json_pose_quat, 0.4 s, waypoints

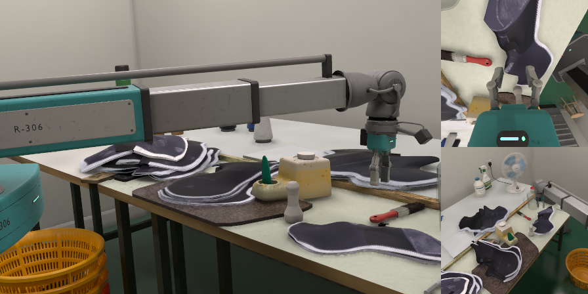R 815 296 132, -5 -7 -100, -59 -80 9, 38. Camera 583 -890 483, -8 97 -22, 100 7 -6
{"arm": {"position": [0.815, 0.296, 0.132], "rotation": [0.044, 0.948, -0.314, -0.014], "gripper": 0.038}}

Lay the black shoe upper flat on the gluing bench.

{"done": true}
